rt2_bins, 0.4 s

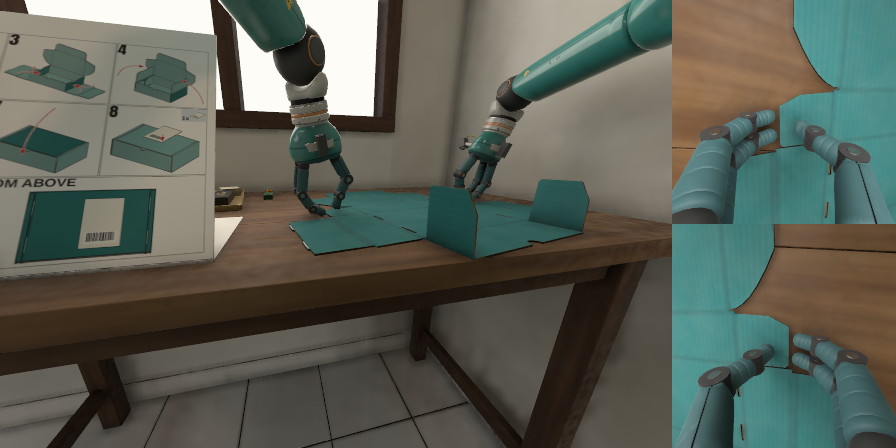R 619 -516 22, 17 26 -95, 13 -96 -24, 19, tips 0 -19 146, 12 18 147, -12 16 146. L 590 -144 20, 21 -22 -95, 3 -97 23, 19, tips 0 19 145, 12 -18 146, -12 -15 145. Base. Head -18 16. Camera 177 -28 103, 91 -30 -27, -31 -95 0

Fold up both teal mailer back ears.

0 128 135 128 128 128 128 212 128 128 128 128 128 128 128 129 129 128 123 130 128 128 128 210 128 128 128 128 128 128 128 127 128 128 128 128 128 128
